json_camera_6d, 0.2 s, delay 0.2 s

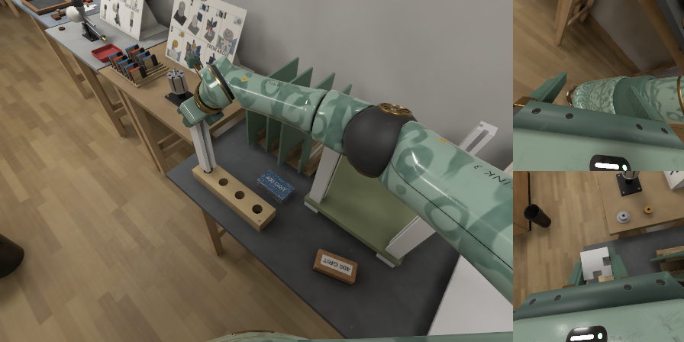R -160 -137 646, -47 12 87, 67 -59 45, 36. L -353 457 569, 55 -7 83, 83 5 -55, 110. Base. Head -2 52. Camera 1476, 0 -61 -79
{"right": {"position": [-0.160, -0.137, 0.646], "rotation": [-0.571, -0.796, -0.199, 0.669, -0.593, 0.448], "gripper": 0.036}, "left": {"position": [-0.353, 0.457, 0.569], "rotation": [0.005, -0.997, -0.083, 0.834, 0.050, -0.550], "gripper": 0.110}, "base": [0.000, 0.000, 0.000], "head": [-0.041, 0.912]}

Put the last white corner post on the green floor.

{"right": {"position": [-0.139, -0.159, 0.596], "rotation": [-0.544, -0.820, -0.177, 0.708, -0.563, 0.426], "gripper": 0.026}, "left": {"position": [-0.353, 0.458, 0.568], "rotation": [0.006, -0.997, -0.083, 0.834, 0.051, -0.550], "gripper": 0.110}, "base": [0.000, 0.000, 0.000], "head": [-0.041, 0.912]}
